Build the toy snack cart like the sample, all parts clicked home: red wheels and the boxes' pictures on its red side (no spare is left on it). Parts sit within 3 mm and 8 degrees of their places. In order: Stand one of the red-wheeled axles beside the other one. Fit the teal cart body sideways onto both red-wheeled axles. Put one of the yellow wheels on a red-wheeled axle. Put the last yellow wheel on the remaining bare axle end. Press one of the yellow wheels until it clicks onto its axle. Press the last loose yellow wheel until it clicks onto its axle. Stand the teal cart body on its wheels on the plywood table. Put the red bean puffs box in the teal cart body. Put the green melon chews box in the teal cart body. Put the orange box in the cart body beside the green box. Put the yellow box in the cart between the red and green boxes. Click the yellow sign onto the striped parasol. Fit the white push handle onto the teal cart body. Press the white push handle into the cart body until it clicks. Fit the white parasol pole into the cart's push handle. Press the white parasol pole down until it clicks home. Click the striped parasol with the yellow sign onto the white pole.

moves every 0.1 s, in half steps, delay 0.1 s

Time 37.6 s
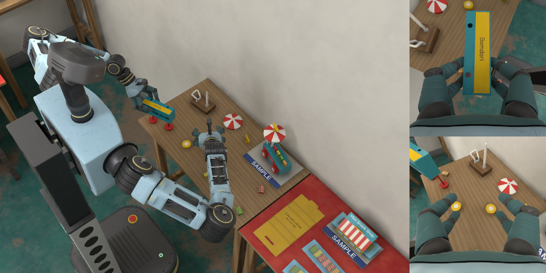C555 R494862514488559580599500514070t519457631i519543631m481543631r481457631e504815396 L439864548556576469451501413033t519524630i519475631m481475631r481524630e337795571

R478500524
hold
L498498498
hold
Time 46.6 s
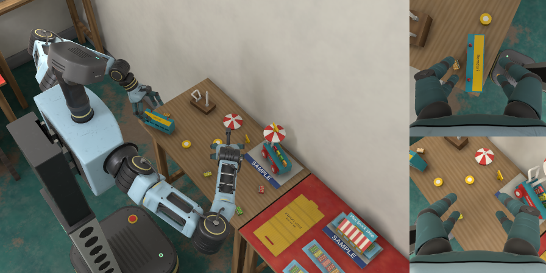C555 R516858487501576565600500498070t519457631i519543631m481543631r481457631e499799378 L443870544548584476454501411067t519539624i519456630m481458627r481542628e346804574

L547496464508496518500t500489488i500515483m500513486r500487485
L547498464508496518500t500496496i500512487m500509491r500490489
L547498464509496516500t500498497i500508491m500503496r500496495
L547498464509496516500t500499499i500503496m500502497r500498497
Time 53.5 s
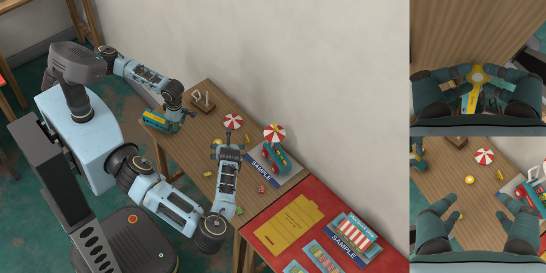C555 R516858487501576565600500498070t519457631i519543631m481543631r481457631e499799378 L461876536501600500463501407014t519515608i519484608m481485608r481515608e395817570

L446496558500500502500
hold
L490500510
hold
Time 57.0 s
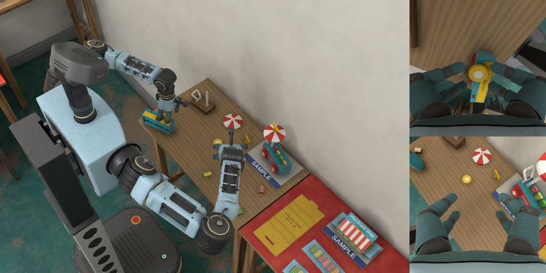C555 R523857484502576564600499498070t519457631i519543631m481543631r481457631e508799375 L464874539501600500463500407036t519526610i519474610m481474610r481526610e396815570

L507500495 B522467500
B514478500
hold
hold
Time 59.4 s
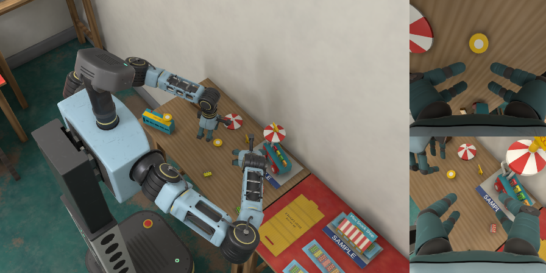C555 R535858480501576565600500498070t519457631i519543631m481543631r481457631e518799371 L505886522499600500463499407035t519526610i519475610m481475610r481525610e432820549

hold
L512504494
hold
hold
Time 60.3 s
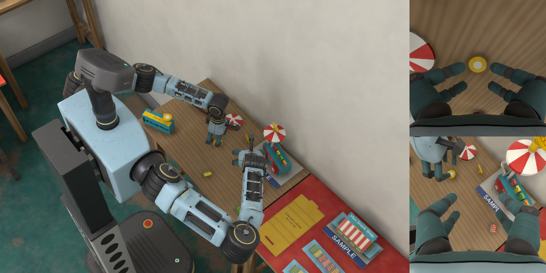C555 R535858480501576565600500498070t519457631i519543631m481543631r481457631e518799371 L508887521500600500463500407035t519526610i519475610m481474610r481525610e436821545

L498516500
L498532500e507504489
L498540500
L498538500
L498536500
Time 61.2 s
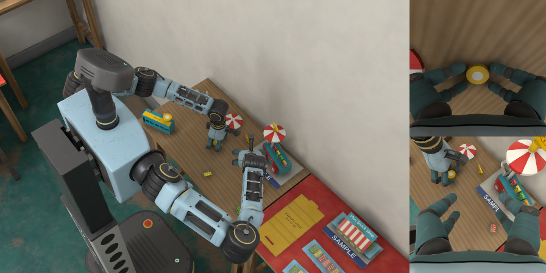C555 R535858480501576565600500498070t519457631i519543631m481543631r481457631e518799372 L509897521500600500463500407035t519526610i519475610m481474610r481525610e437823542

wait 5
Lt500496499i500504499m500504499r500496499
hold
Lt500496499i500504499r500496499
Lt500495500i500505500m500505500r500495500
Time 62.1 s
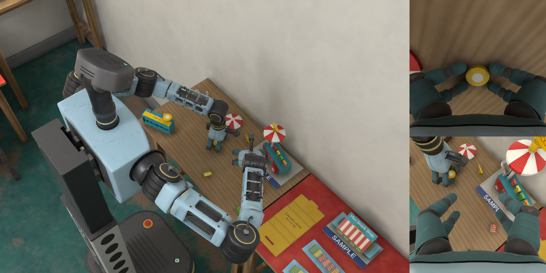C555 R535858480501576565600500498070t519457631i519543631m481543631r481457631e518799372 L509897521500600500463500407028t519522609i519478609m481478609r481522609e437823542

Lt500495500i500505500m500505500r500495500
Lt500495500i500505500m500505500r500495500
Lt500495500i500505500m500505500r500495500
Lt500499500i500501500m500501500r500499500
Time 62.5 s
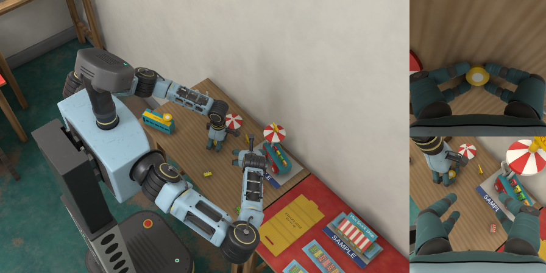C555 R535858480501576565600500498070t519457631i519543631m481543631r481457631e518799372 L509897521500600500463500407019t519517609i519482609m481482609r481518609e437823542

Lt500499499i500503498m500503498r500497498
L496500501t500497497i500506495m500506495r500494495
Lt500495496i500508494m500509494r500492494
Lm500508495
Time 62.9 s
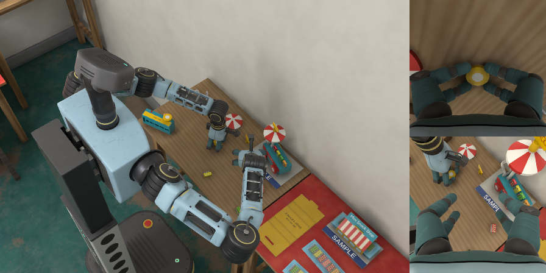C555 R535858480501576565600500498070t519457631i519543631m481543631r481457631e518799372 L509897521500600500463500407016t519516608i519484608m481483608r481516608e437823542

Lt500497499i500504498m500505498r500496498
Lt500497498m500505497r500495498
L496484501i500505498
L491456504
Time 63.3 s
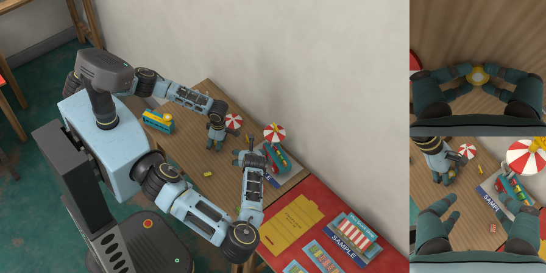C555 R535858480501576565600500498070t519457631i519543631m481543631r481457631e518799372 L508896521500600500463500407014t519515608i519485607m481484608r481515607e437823542

L473428512
L444410522
L419404533m500505497
L405400540e422466583
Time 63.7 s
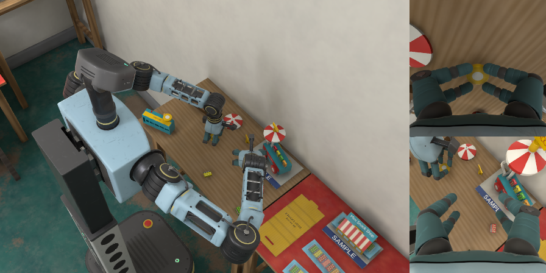C555 R535858480501576565600500498070t519457631i519543631m481543631r481457631e518799372 L502884524501600500463500407014t519515607i519485608m481485608r481515608e430820552

L396408544e415464577
L389426547
L380448551
L371470555
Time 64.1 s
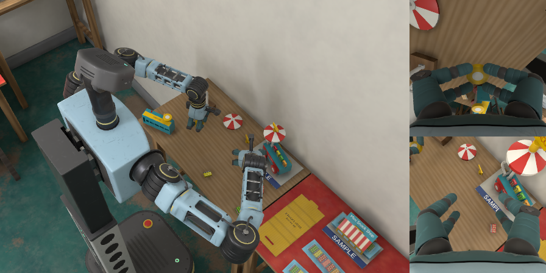C555 R535858480501576565600500498070t519457631i519543631m481543631r481457631e518799371 L485871531502600500463501407014t519515607i519485608m481485608r481515608e415815564

L364488557
L362498557
L362508557
L364518555
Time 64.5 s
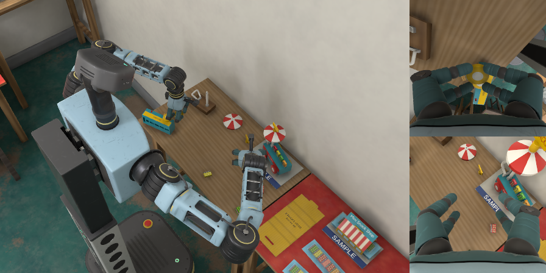C555 R535858480501576565600500498070t519457631i519543631m481543631r481457631e518799371 L464870541501600500463501407014t519515607i519485608m481485608r481515608e392811570

L364526555
L366532556
L387528546
L428518529
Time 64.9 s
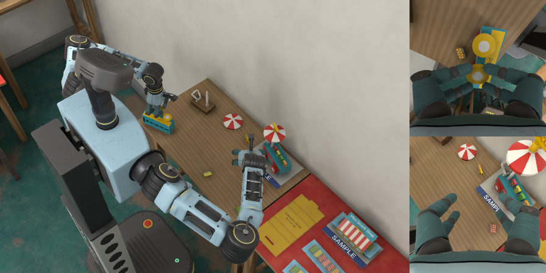C555 R535858480501576565600500498070t519457631i519543631m481543631r481457631e518799372 L443875550501600500463500407014t519515607i519485608m481485608r481515608e370804569

hold
hold
hold
L498500500
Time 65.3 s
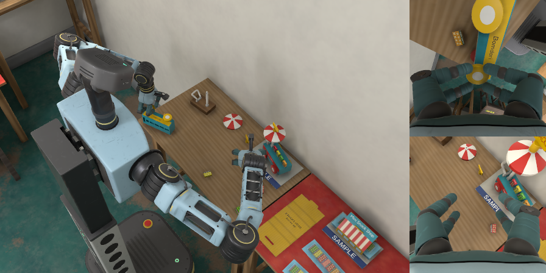C555 R535858480501576565600500498070t519457631i519543631m481543631r481457631e518799372 L439876552500600500463500407014t519515607i519485608m481485608r481515608e366802568

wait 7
L500500498
hold
hold
hold
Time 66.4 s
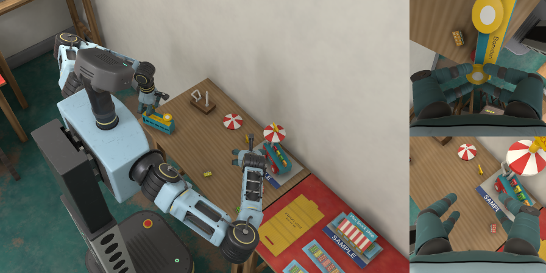C555 R535858480501576565600500498070t519457631i519543631m481543631r481457631e518799372 L439876551500600500463500407014t519515607i519485608m481485608r481515608e367803568

L498504498
L500510498
L500514498
L500514500
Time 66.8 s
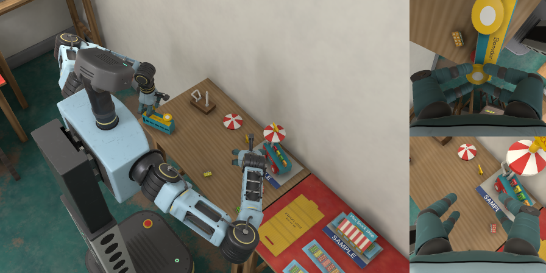C555 R535858480501576565600500498070t519457631i519543631m481543631r481457631e518799372 L439877551500600500463500407014t519515607i519485608m481485608r481515608e367803568

L500512500
L498510500
L498508498
hold
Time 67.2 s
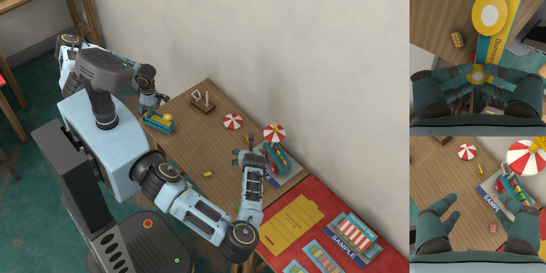C555 R535858480501576565600500498070t519457631i519543631m481543631r481457631e518799372 L440879551500600500463500407014t519515607i519485608m481485608r481515608e367804568

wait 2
L498500500t500498499i500502499m500502499r500497498
L498498500t500500501i500500501m500500501r500500501
Lt500502500i500498500m500498500r500502500
L498494500t500505500i500495500m500495500r500505500
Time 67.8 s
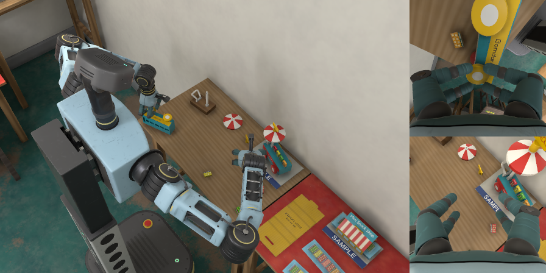C555 R535858480501576565600500498070t519457631i519543631m481543631r481457631e518799372 L440879551500600500463500407014t519515608i519485608m481484608r481515608e367804568

L498478500t500509501i500489501m500491501r500510501
L498464498t500508502i500491502m500491502r500509502
L498466498t500506502i500493502
hold
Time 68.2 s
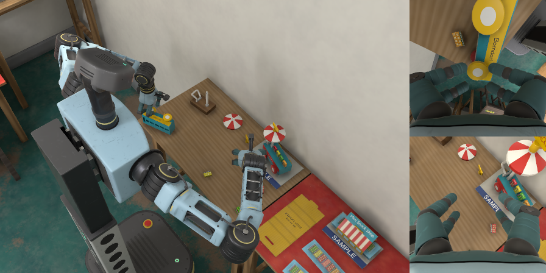C555 R535858480501576565600500498070t519457631i519543631m481543631r481457631e518799372 L439875551500600500463500407032t519524609i519476609m481476609r481524609e367803568

hold
hold
hold
Lt500496499i500504499m500504499r500496499
hold
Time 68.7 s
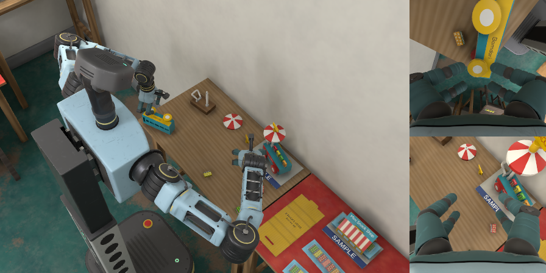C555 R535858480501576565600500498070t519457631i519543631m481543631r481457631e518799372 L439874551500600500463500407032t519524609i519476610m481476609r481524609e366802568

Lt500496499m500504499r500496499
Lt500495500i500505500m500505500r500495500
Lt500495500i500505500m500505500r500495500
Lt500495500i500505500m500505500r500495500
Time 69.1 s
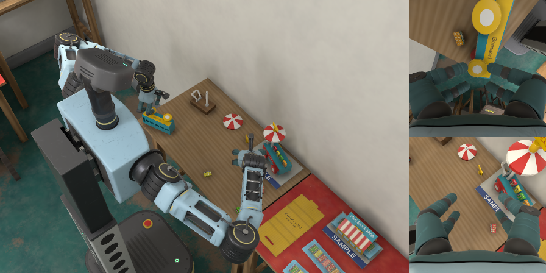C555 R535858480501576565600500498070t519457631i519543631m481543631r481457631e518799372 L439874551500600500463500407022t519519609i519480609m481480609r481519609e366802568

Lt500495500i500505500m500505500r500495500
L498498500t500495500i500505500m500505500r500495500
Lt500495500i500505500m500505500r500495500
Lt500495500i500505500m500505500r500495500
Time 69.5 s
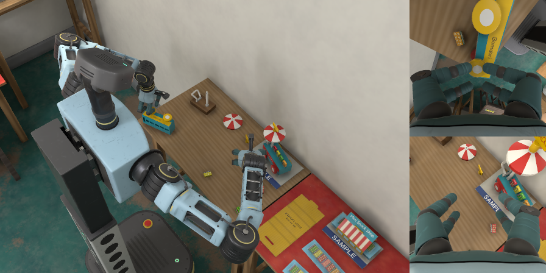C555 R535858480501576565600500498070t519457631i519543631m481543631r481457631e518799372 L439874551500600500463500407011t519513609i519486609m481486609r481514609e366802568

Lt500495500i500505500m500505500r500495500
Lt500495500i500505500m500505500r500495500
Lt500495500i500505500m500505500r500495500
Lt500496500i500505500m500505500r500495500
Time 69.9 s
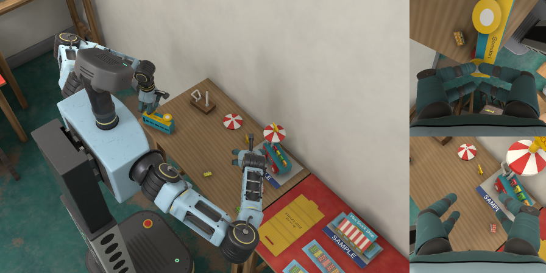C555 R535858480501576565600500498070t519457631i519543631m481543631r481457631e518799372 L439874551500600500463500407000t519507609i519491609m481491609r481508609e366802568

L498502500t500499500i500501500m500501500r500499500
L498514500t500498499i500503498m500503498r500497498
L498528498e508504502
L498532498
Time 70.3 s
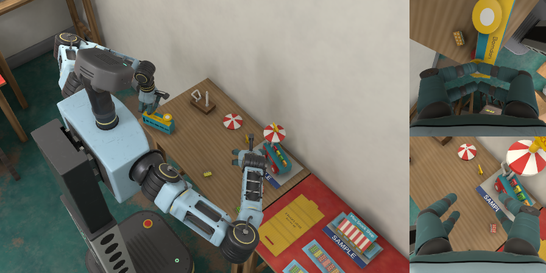C555 R535858480501576565600500498070t519457631i519543631m481543631r481457631e518799372 L439876551500600500463500407000t519505609i519493609m481493609r481506609e367803568

L498530500i500503498
L498526500m500502499r500498499
L498524500t500498499i500504498m500503498r500497498
L498530500t500496498i500506497m500506497r500494497
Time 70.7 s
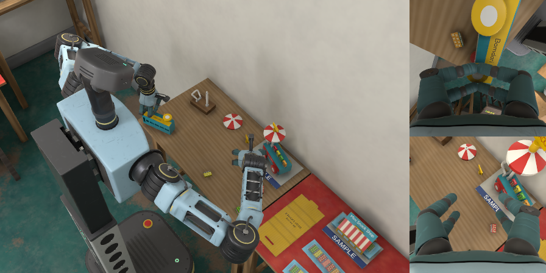C555 R535858480501576565600500498070t519457631i519543631m481543631r481457631e518799372 L440879551501600500463501407000t519505608i519493608m481494607r481506607e367803568

L498534500498500502500t500495497i500508495m500507496r500493496
L498532500t500496498i500507496
hold
Li500507498
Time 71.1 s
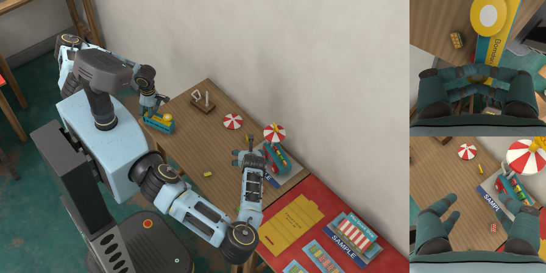C555 R535858480501576565600500498070t519457631i519543631m481543631r481457631e518799372 L440880551501600500463500407000t519504605i519493605m481494605r481505605e368804568

Lm500506499
hold
Lr500494499
L498520502
L498506502
L507492495
L524482485
L554478469
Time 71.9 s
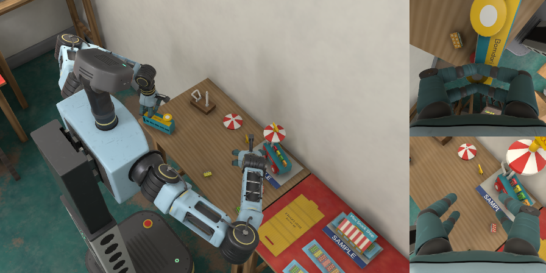C555 R535858480501576565600500498070t519457631i519543631m481543631r481457631e518799372 L440879551500600499463499407000t519504607i519494607m481494607r481505607e369804568

L585480451m500507496
L590492447
L576508456i500507495r500493495
L547522472
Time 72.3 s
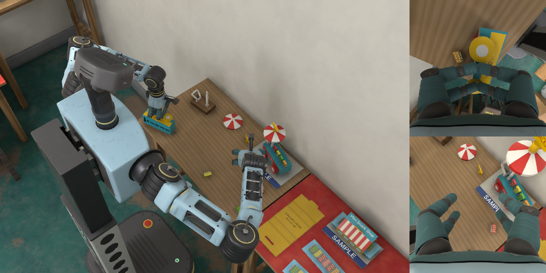C555 R535858480501576565600500498070t519457631i519543631m481543631r481457631e518799372 L453877544500600499463499407000t519505608i519494608m481494608r481505608e383811570

L522526484e531514499
L506528493
L498532498t500496498i500506497m500506496r500495497
L498534502i500507497m500507495r500494497
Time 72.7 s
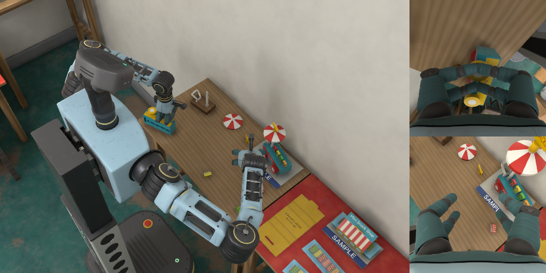C555 R535857480502576565600500498070t519457631i519543631m481543631r481457631e518799372 L457879541500600499463500407000t519504607i519494607m481494608r481504606e387812569

L498532502r500495498
Li500507498
hold
hold
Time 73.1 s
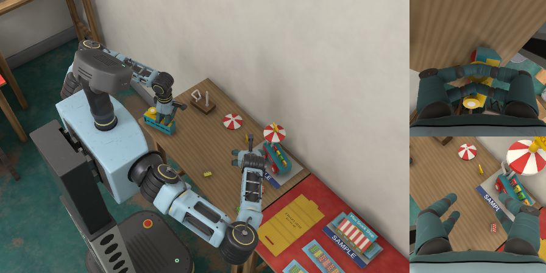C555 R535857480502576565600500498070t519457631i519543631m481543631r481457631e518799372 L457880541501600500463500407000t519504605i519494605m481494608r481504605e386813569

L498512502
L498494502
L498462502
L498436502
L496436499i500506497m500506496r500495498
